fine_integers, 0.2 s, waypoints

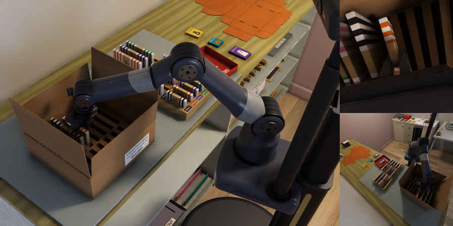R 667 230 80, 25 -6 -96, -24 -97 0, 14. Base. Camera 66 1012 1121, 23 -68 -70, -93 -37 6
66652,23035,7973,30603,-3767,4087,1416,0,0,0

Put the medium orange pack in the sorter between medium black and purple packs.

66639,23207,7964,30619,-3772,4107,1016,-11,-2,3
